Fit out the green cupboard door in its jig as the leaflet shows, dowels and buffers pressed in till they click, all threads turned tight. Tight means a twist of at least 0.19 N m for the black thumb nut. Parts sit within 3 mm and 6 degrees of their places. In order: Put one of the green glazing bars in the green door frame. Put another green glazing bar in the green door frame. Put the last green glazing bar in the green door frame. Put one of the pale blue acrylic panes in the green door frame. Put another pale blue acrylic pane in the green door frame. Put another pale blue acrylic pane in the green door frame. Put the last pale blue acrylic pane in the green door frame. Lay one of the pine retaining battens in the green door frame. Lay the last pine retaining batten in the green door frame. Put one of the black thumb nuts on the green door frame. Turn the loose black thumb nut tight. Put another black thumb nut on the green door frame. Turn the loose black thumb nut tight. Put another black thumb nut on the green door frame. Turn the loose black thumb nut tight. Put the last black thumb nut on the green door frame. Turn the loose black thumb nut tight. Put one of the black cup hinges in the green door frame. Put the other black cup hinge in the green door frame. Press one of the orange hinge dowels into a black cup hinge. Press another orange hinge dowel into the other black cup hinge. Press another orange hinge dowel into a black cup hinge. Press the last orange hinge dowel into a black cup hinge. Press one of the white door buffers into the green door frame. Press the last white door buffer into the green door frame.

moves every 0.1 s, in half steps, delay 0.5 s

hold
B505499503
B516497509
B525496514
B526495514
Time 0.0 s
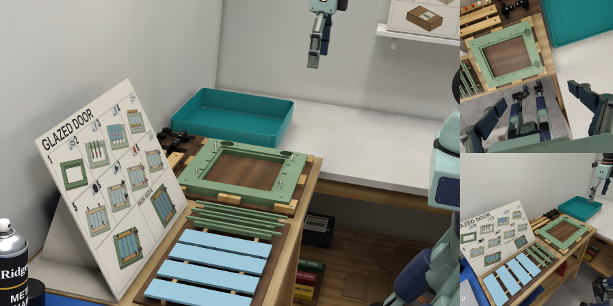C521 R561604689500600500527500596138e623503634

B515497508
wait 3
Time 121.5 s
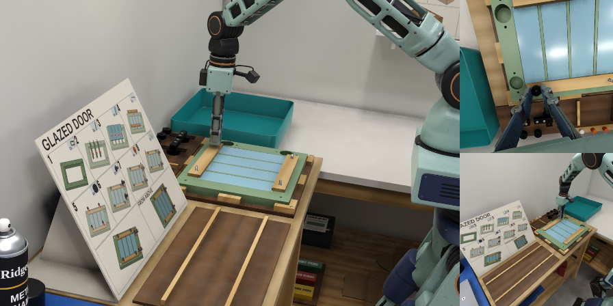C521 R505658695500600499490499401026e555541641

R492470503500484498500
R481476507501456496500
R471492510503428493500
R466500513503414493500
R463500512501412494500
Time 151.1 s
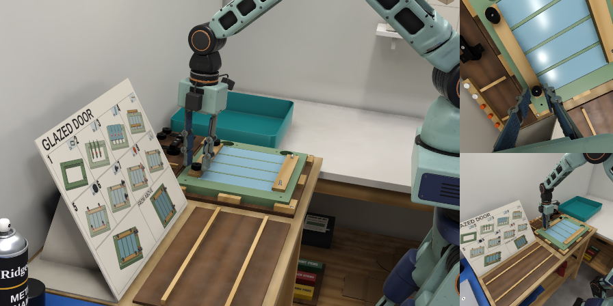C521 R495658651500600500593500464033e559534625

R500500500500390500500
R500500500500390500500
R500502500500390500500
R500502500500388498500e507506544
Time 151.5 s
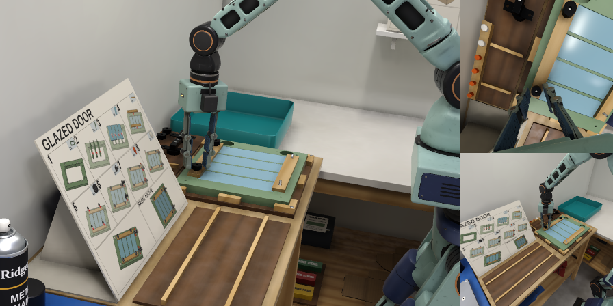C521 R495657651500600500588500547033e561532633

R500500500500388498500
R500500502500390500500
R502502500500390500500
R502502500500388500500
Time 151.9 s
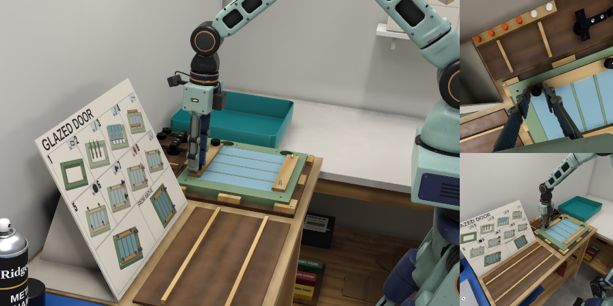C521 R495657651500600500523500597034e562532641

R500500500500390500500
R500500500498390500500
R500500500498390500500
R500500500500390500500
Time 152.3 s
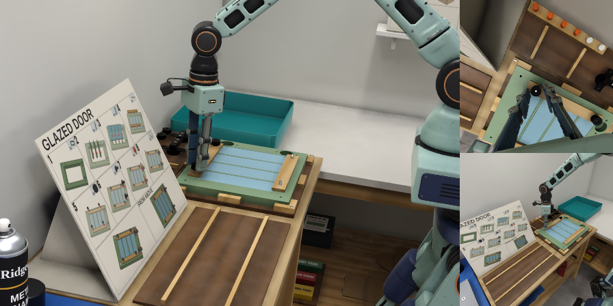C521 R495658651501600500442500581034e564533650

R500500500500390500500
R500502500500390500500
R500502500500390500500
R502500500500396500500
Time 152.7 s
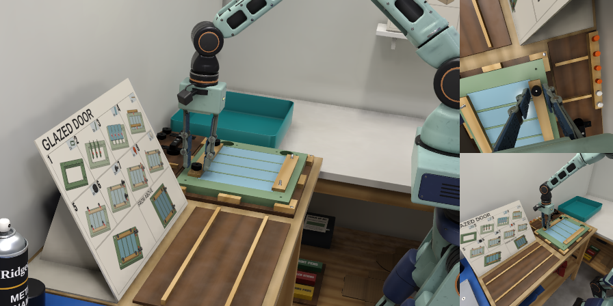C521 R495658651500600499400501510033e565535657

R500500500500434500500
hold
hold
hold
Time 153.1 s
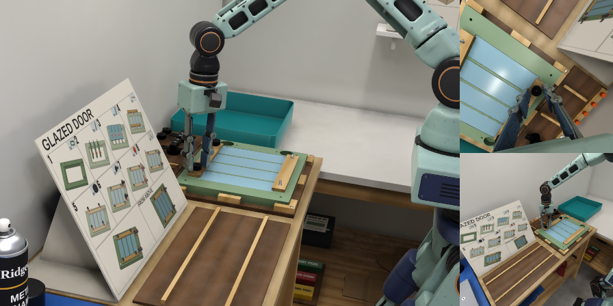C521 R495658651500600500426500433034e566539665

R500500500500546500484
R500500500500590500500
R500498500500606500500
R500498502500606500500
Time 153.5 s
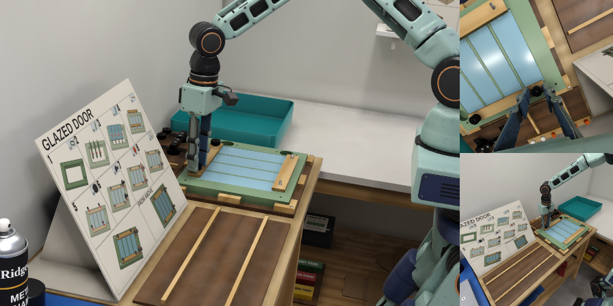C521 R495658651501600500458500409033e567541669

R500498502500606500500
R500498502502608500493
R500498502502606500500
R500498502502606500500
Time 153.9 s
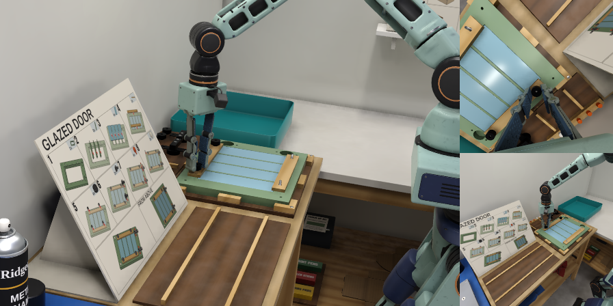C521 R495658651501600499424500435025e566539666

R500498502502606500500
R500498502502606500500
R500498502500606500500
R500496502500606500500
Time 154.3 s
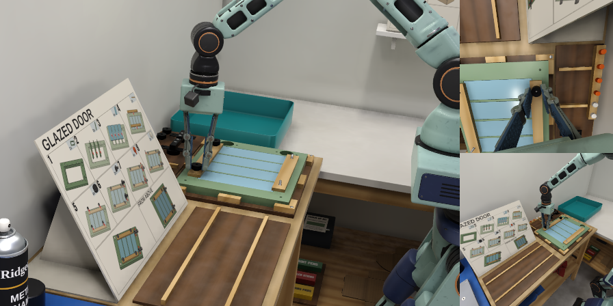C521 R495658651500600499401500512024e565536659

R500496502500606498500e494496471
R500496502500608498500
R500496502500606500500
R500496502500600500500
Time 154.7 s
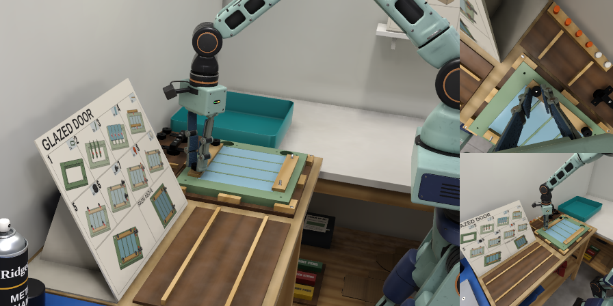C521 R495658651500600499440501580024e564534651

R500496500500578500500
R500496500500554500500
R500496500500542500500
R500496500500538500500
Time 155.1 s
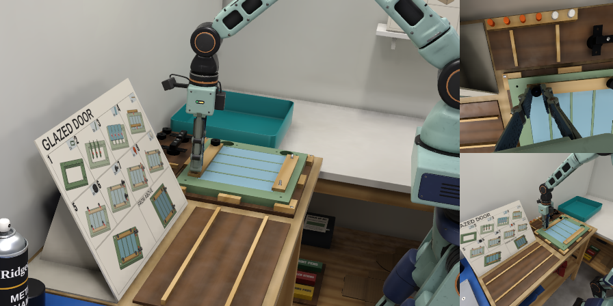C521 R495658651500600499517501599024e562532644

R500496500500538500500
R500496500500538500500
R500496500500538500500
R500496500500540500500
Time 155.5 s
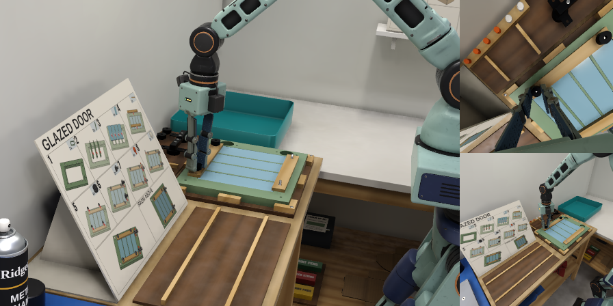C521 R495658651500600499565500576024e562532638

R500496500500540500500
R500496500500540500500
R500496500500538500500
R500496500500538500500
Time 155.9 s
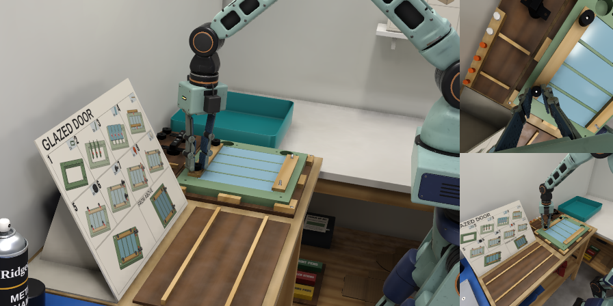C521 R495658651500600499585500553024e561532636

R500496500500540500500
R500496500500540500500
R500496500500538500500
R500496500500538500500
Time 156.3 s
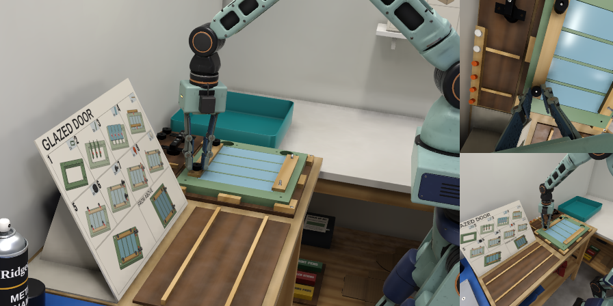C521 R495658651500600499597500525024e560533633

R500496500500538500500
R500496500500538500500
R500496500500540500500
R498496500500540500500
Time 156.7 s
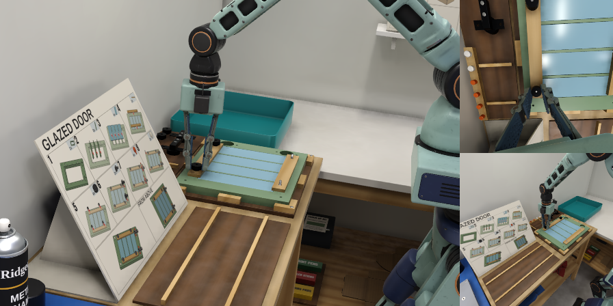C521 R495658651500600499600500495024e560533630

R498496500500530500500
R498496500500518500500
R500496500500514500500
R500496500502514500500
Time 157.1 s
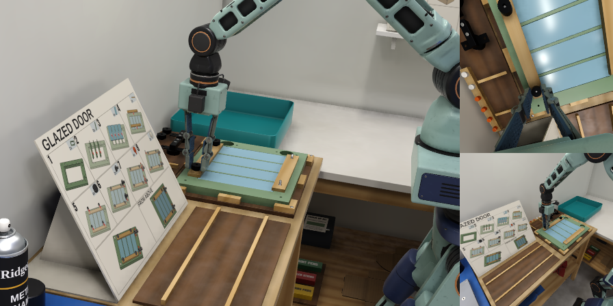C521 R495658651500600499594500466024e559533627

R500496500502512500500
R500496500500514500500
R500496502498524502500
R500496502500534502500
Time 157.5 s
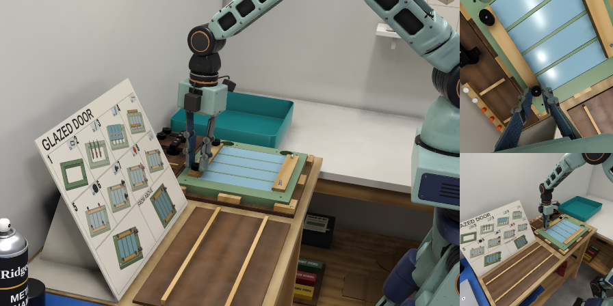C521 R495658651501600499586499448023e559534625

R498496500500538500500
R498496500500538500500
R500500500500496500500
hold
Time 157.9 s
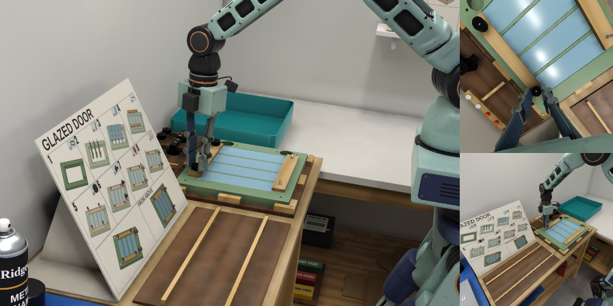C521 R495658651501600499579499438023e559535624

hold
R500500502500498500500
hold
R500500502500500500500
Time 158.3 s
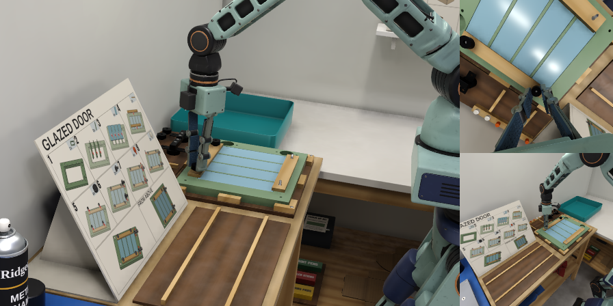C521 R495658651500600499562499422022e558535622

R500500502500514500500
R500500500500532500500
R500500500500530500500
R500500500500514500511
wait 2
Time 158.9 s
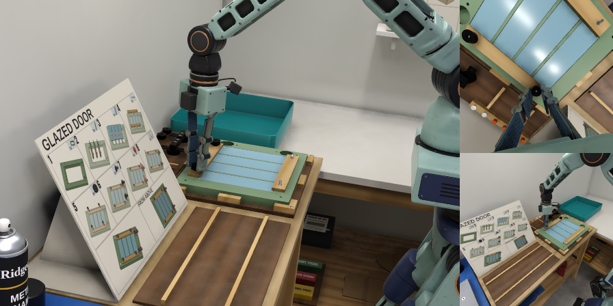C521 R495658651500600499568499427022e558535622

hold
hold
hold
R499482504500496500500
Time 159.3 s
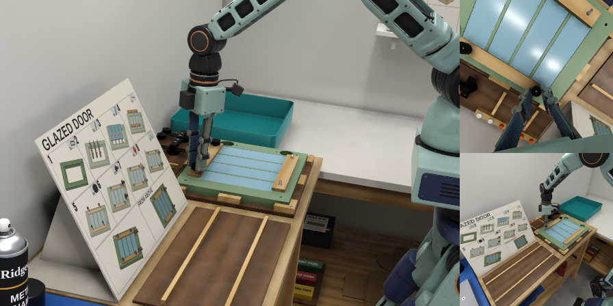C521 R495658651500600499556499417023e558535621

R496466515502488500500
R487474545504458497500
R477494574505426495500
R469502592507412495500
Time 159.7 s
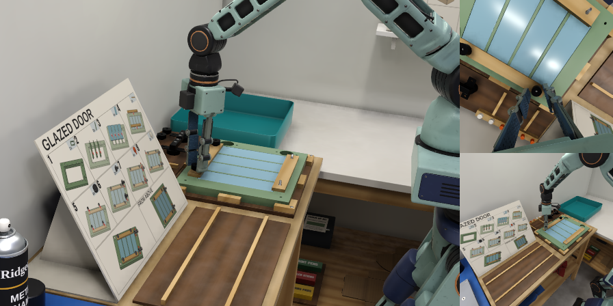C521 R495658651500600499555499416034e558535621

R469500592507410495500
R469500590510410497500
R467500592510410500500
R467500592509410503500
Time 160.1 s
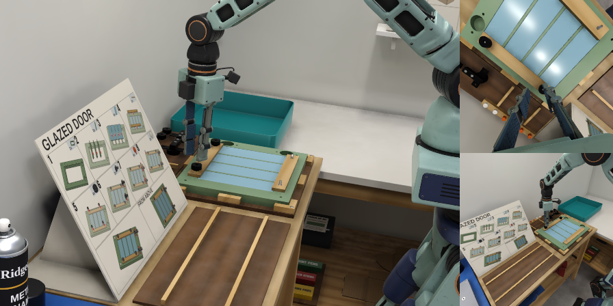C521 R493653658501600501573500431034e559534623

R469498592509410503500
R467498592509410505500
R467500590509410505500
R467500592507408507500
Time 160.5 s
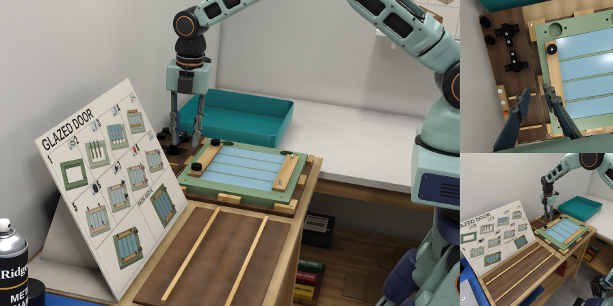C521 R486654678501600508600499493034e554541637

R469502588505410507500
R475508573503422508500
R482520553503438508500
R488530530503466506500
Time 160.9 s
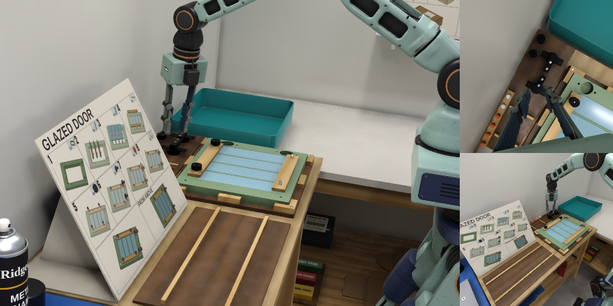C521 R479653698492599512582500558034e555545651

R494536515
R495526505
hold
R500500500500500500500
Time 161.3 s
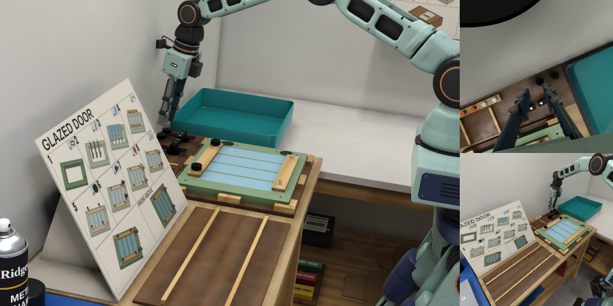C521 R473655716481598506532501595034e558555669

hold
R500502500
hold
hold
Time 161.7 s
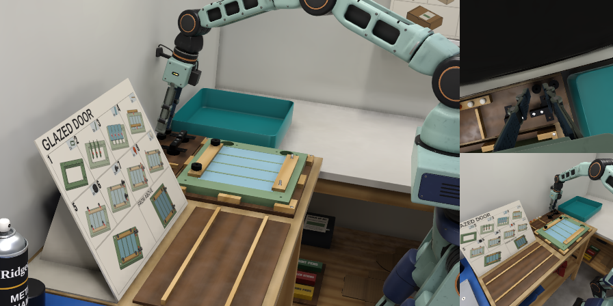C521 R471661719478598505523500597034e558562674

hold
R500510500
R500520498
R500524498
R500522500
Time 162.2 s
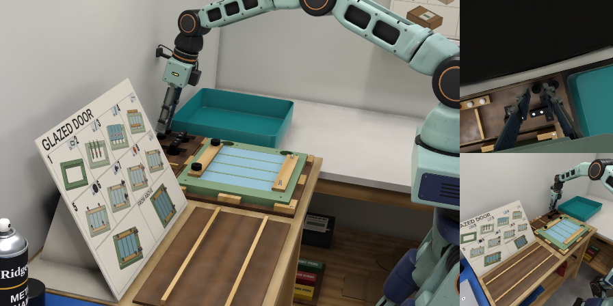C521 R471661719479598505523501597034e558562674

hold
R500504500
hold
R500502500500500500484
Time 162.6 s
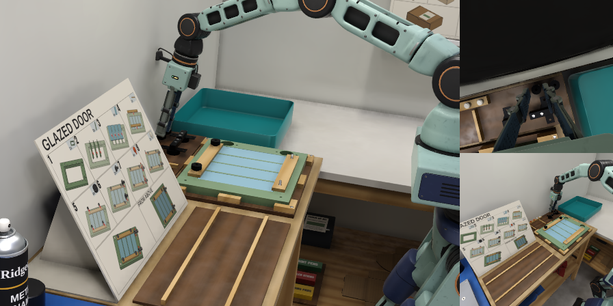C521 R471664719479598504523501597034e557563674

hold
R500500500
hold
hold
R500500500500500500492
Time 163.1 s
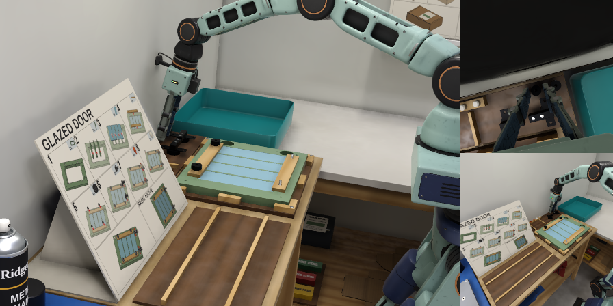C521 R471666719479598505523501597034e557565675

hold
hold
R500480500
R504460499500498500500
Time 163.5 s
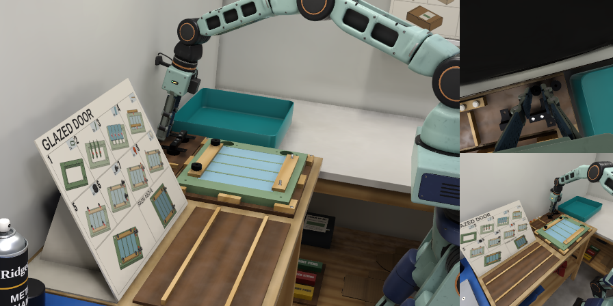C521 R471666719479598505523501597024e557565675

R523442490500490500500
R546438481500478500500
R569454473500462500500
R586482465498452498500
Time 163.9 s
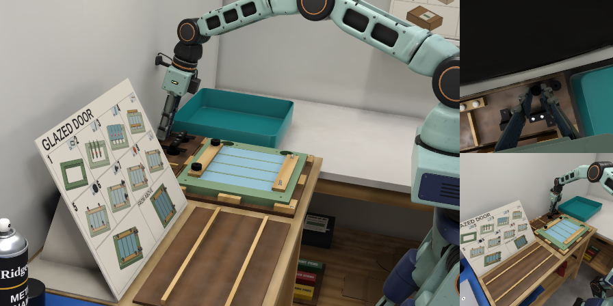C521 R471666719479598505523501597024e557565675

R591498462498448498500
R593498460498448498500
R595498459500448498500
R593500460500448498500
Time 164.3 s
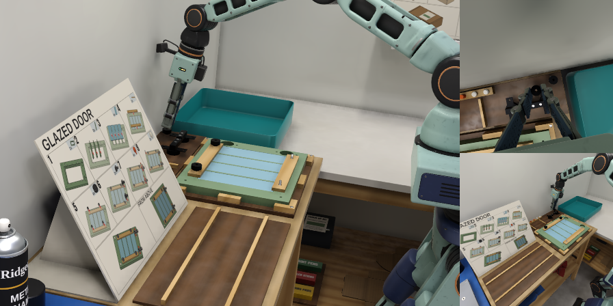C521 R476655717478597503515500599024e562552674

R593500462498448498500
R593500462498448498500
R593500462498448498500
R593500462500450498500
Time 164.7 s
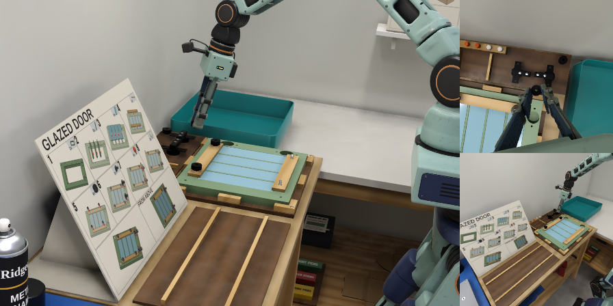C521 R496652709478597495477500597024e577537677

R593498462500450498500
R591498462498448498500
R591500462498448498500
R586500465498452498500
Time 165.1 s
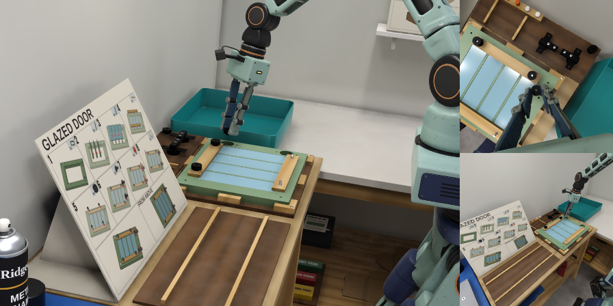C521 R516652700481597487441500581024e591528679

R569504471500462498500
R547510479500474498500
R525510490500486498500
hold
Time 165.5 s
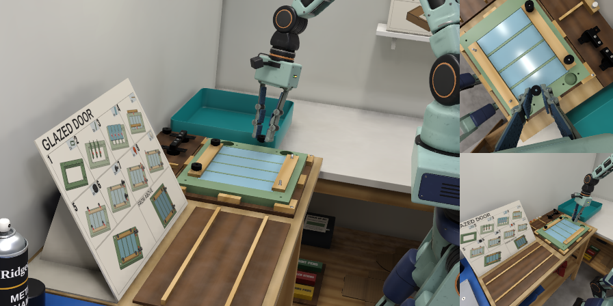C521 R537652691488597481414499552024e603522679

R500502500
hold
R500502500
hold
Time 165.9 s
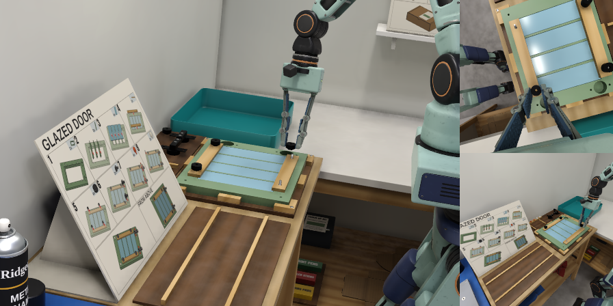C521 R552653685494597478403500525024e611519678

hold
hold
hold
R498506502
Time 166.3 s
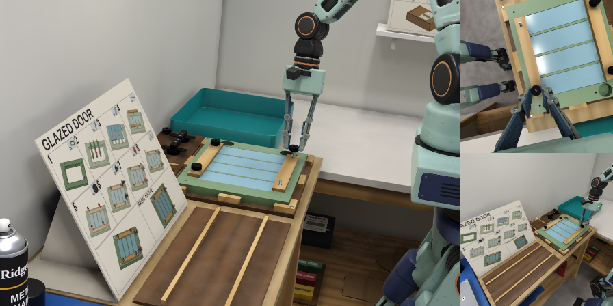C521 R553653684495597478403500523024e611519678

R498514502
R498518500
R498516500
hold
R500502500500500500500
hold
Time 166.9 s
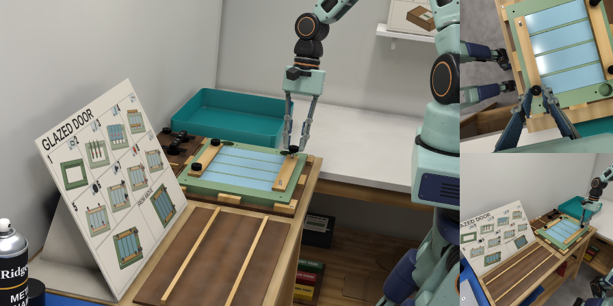C521 R553654684495597478403500523024e610520679

hold
R500502498509458507510
R499500496518418511500
R499500494522402511500
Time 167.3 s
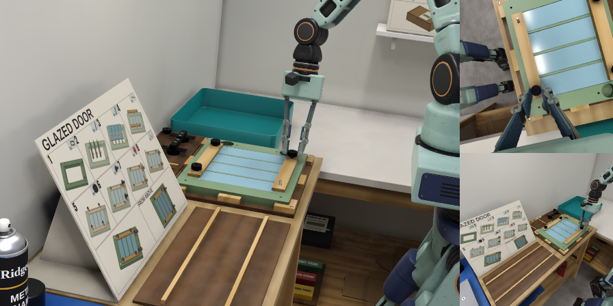C521 R553657684495597478403500523024e609521680

R497498496522402509500
R499496494521402503500
R499496496518410501500
R498498498512446500500
R500500500504480499500
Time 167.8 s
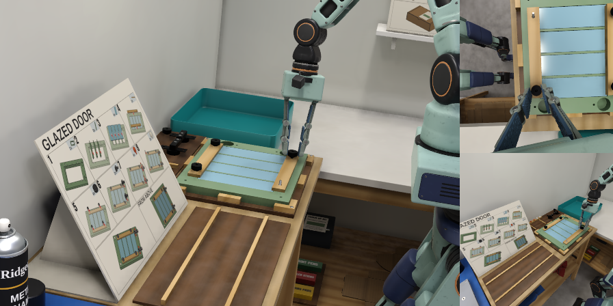C521 R553657684497599483400495492030e609521680

hold
hold
hold
R500500500500550500484
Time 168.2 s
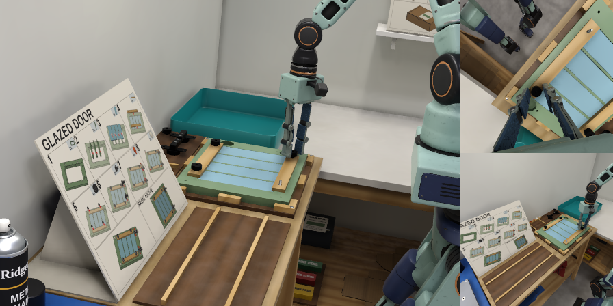C521 R553657683500600498432498427034e608519677

R500500500500598500500
R500500498500612500500
R500500500500612500500
R500500500500614500500
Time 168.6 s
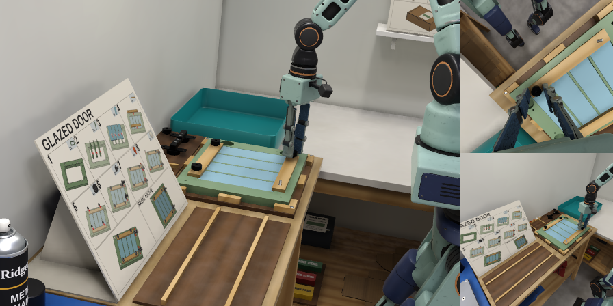C521 R553657683500600499439500421034e608519676

R500498500500616500500
R500498500500614500493
R500498500500614500504
R500498500500614500500
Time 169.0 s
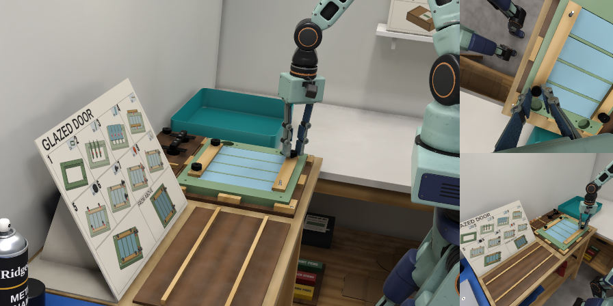C521 R553657683500600499406500467024e605517671

R500498500500614500500
R500498500500612500500
R500498500498614500500
R500498500498614500500
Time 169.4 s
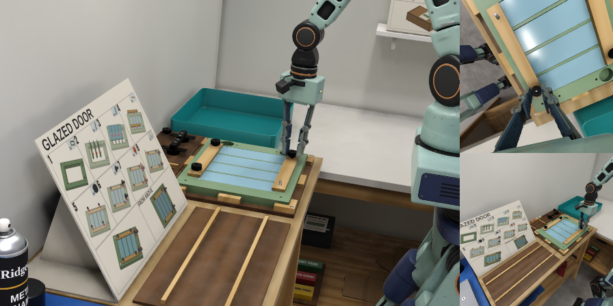C521 R553657683500600499414500552024e600515665

R500498500500614500500
R500498500500614500500
R500498500498614500500
R500498500498612500500
